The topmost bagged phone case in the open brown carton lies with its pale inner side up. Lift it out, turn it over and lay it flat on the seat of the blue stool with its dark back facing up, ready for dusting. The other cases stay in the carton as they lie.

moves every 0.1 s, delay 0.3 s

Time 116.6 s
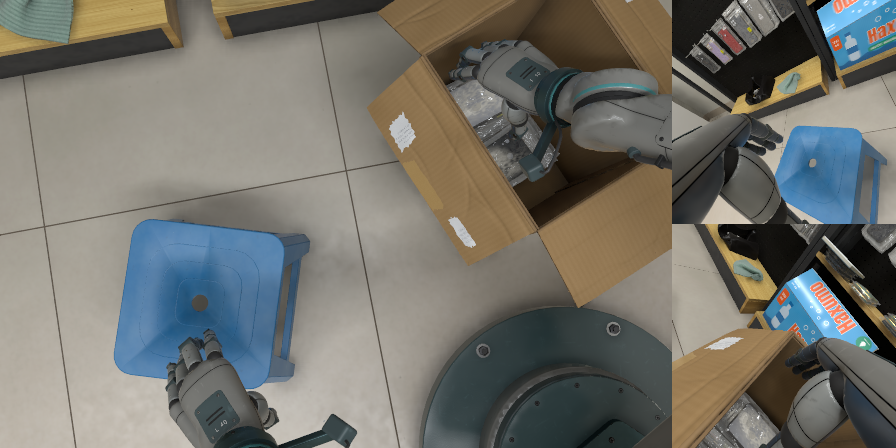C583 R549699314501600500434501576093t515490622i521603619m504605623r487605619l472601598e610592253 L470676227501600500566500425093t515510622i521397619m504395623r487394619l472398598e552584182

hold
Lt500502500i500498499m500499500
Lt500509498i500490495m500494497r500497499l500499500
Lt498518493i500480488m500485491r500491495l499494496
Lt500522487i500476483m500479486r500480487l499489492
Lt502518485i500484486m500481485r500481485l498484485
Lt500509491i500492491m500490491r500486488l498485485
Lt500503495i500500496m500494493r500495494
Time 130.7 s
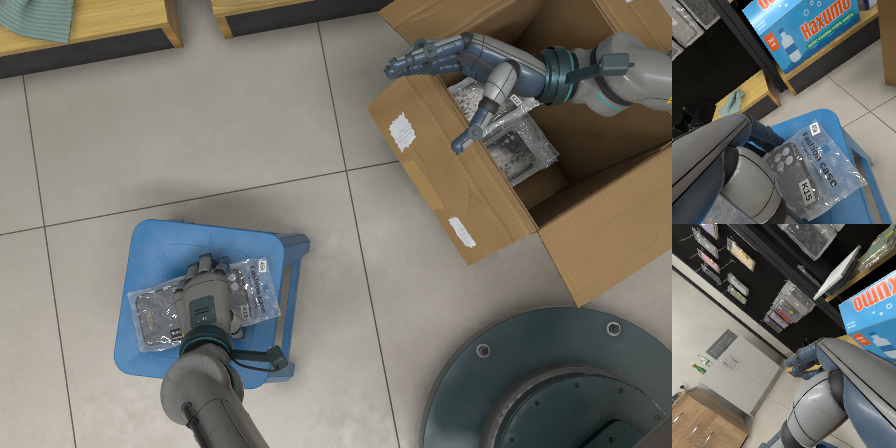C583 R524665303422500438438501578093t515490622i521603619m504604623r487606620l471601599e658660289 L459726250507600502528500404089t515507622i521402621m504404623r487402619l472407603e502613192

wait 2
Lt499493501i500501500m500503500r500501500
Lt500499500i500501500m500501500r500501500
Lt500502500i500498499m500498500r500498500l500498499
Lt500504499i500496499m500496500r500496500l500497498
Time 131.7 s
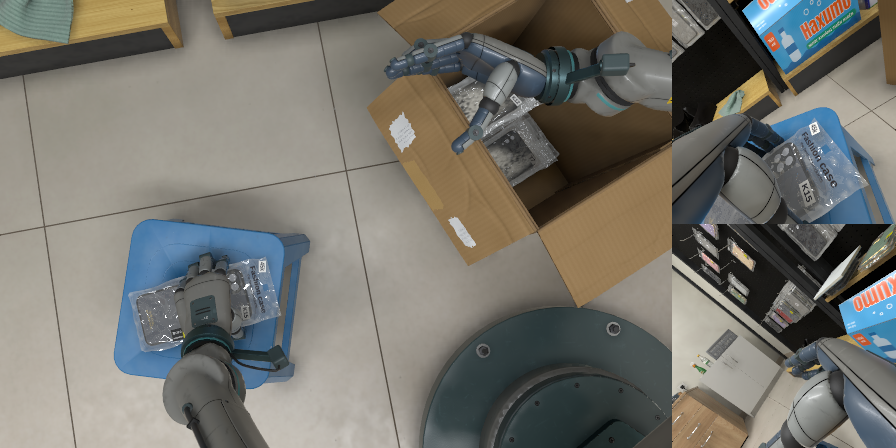C583 R524665303422500438438501578093t515490622i521603619m504604623r487606620l471601599e658660289 L459727250506600503528501404093t515511622i521400620m504404622r487400619l472405602e501614191

Lt500498501i500498498m500498499
Li500501500m500505502
L500497500
L500492500m500504501
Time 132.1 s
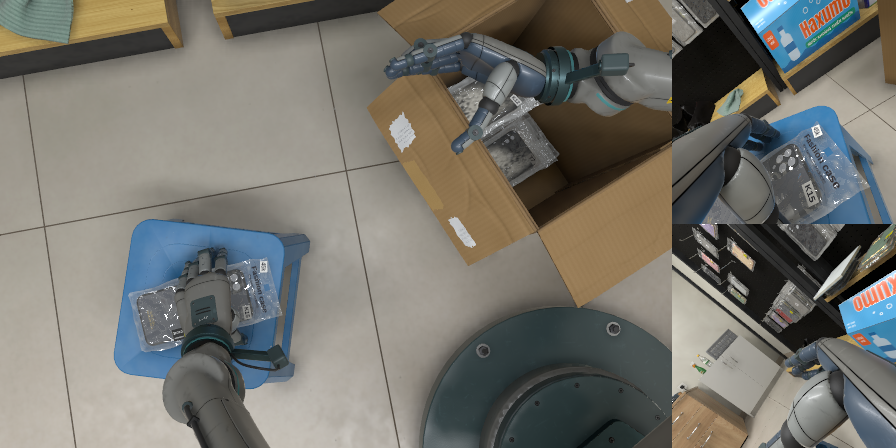C583 R524665303422500438438501578093t515490622i521603619m504604623r487606620l471601599e658660289 L459728250507600502528500404093t515520617i521388615m504381616r487387615l472393595e502614192

L500483501
L499472501
L499463501
L500460500e523478501
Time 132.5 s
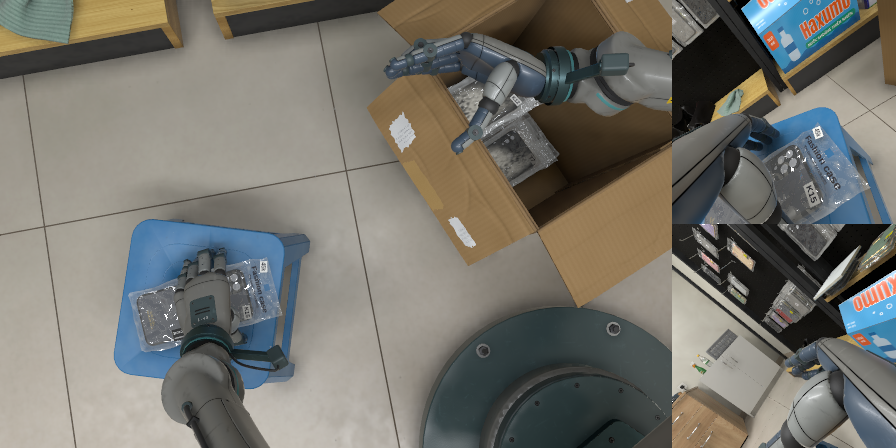C583 R524665303422500438438501578093t515490622i521603619m504604623r487606620l471601599e658660289 L459726250507600502528500404093t515518618i521388615m504386618r487386615l472392594e502613192

L500465500e521482501
L500473501e515488500
L500483501
hold
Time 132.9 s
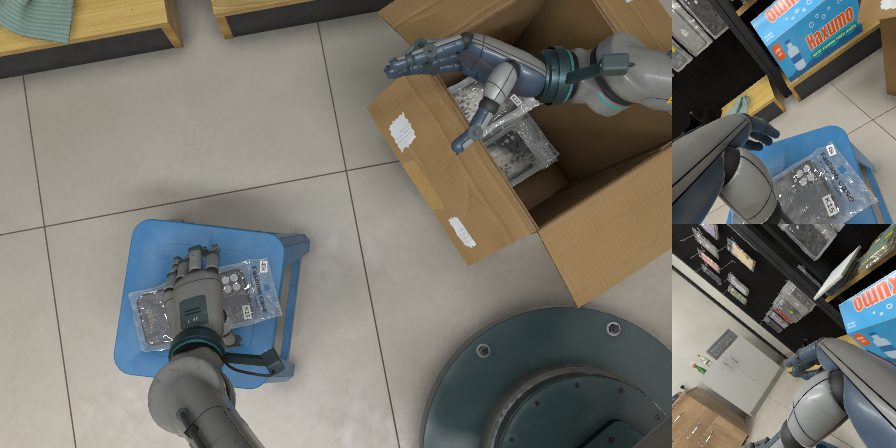C583 R524665303422500438438501578093t515490622i521603619m504604623r487606620l471601599e658660289 L459712250507600502528500404093t515518618i521389615m504387618r487386615l472392594e510605191

hold
hold
hold
hold
